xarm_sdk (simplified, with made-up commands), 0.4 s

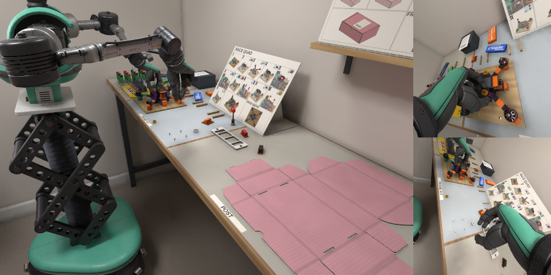R 385 -365 186, 1 0 -100, 64 77 1, 23, tips 15 28 124, 23 66 125, 6 66 125, -10 41 66, -21 39 60. L 421 39 92, 0 0 -100, -89 -45 0, 22, tips 15 -28 125, 24 -65 125, 6 -65 125, -10 -41 66, -22 -39 60. Base. Camera 62 -1199 494, 41 79 -47, 89 -46 -1
right.set_servo_cartesian([384.6, -365.1, 185.9, 179.6, 0.3, 140.0])
right.set_gripper_position(207)
right.move_thumb(15.1, 27.6, 123.9)
right.move_index(23.2, 65.7, 125.2)
right.move_middle(5.8, 66.2, 125.3)
right.move_ring(-9.8, 40.6, 66.4)
right.move_little(-21.3, 39.2, 59.5)
left.set_servo_cartesian([420.7, 38.5, 92.3, -179.9, 0.0, -63.2])
left.set_gripper_position(197)
left.move_thumb(15.1, -27.8, 124.5)
left.move_index(23.6, -64.9, 125.3)
left.move_middle(6.2, -65.3, 125.3)
left.move_ring(-9.9, -40.5, 65.8)
left.move_little(-21.5, -39.2, 59.5)
base.move(0.0, 0.0, 0.0)

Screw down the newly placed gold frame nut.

right.set_servo_cartesian([384.7, -365.2, 185.7, 179.6, 0.3, 140.0])
right.set_gripper_position(208)
right.move_thumb(14.8, 27.8, 123.9)
right.move_index(23.1, 65.7, 125.1)
right.move_middle(5.8, 66.2, 125.4)
right.move_ring(-9.8, 40.2, 65.8)
right.move_little(-21.3, 38.9, 59.5)
left.set_servo_cartesian([421.0, 39.4, 90.2, -179.9, 0.0, -63.2])
left.set_gripper_position(105)
left.move_thumb(15.2, -32.9, 124.5)
left.move_index(23.6, -59.9, 125.3)
left.move_middle(6.2, -60.3, 125.3)
left.move_ring(-9.9, -41.4, 65.0)
left.move_little(-21.0, -38.9, 58.8)
base.move(-0.1, 0.0, 0.0)
